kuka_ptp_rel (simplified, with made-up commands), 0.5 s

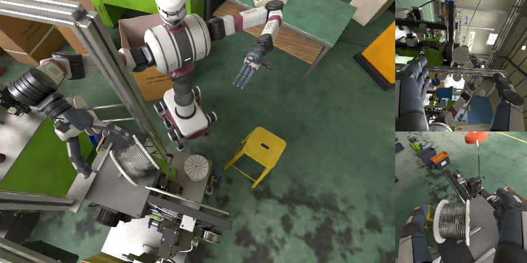R joints 156 52 52 58 -50 -72 77, 597 -457 1588, 77 28 -57, 30 -95 -7, 126, tips 0 -73 145, 23 71 147, 0 71 147, -23 71 147. L joints 122 82 73 134 -18 -10 123, 445 144 1417, 48 -88 4, 0 4 100, 123, tips 0 71 145, 23 -70 147, 0 -70 147, -23 -70 147. Torso joints 343. Camera 857 -296 2112, -35 17 -92, 46 89 -1

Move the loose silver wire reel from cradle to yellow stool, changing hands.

R: PTP_REL {A1 4.62, A2 -0.33, A3 -2.62, A4 11.72, A5 -7.69, A6 -4.93, A7 12.33}
R: GRIP(125.5)
L: PTP_REL {A1 -0.22, A2 0.04, A3 0.11, A4 -0.02, A5 0.17, A6 -0.03, A7 -0.27}
L: GRIP(123.5)
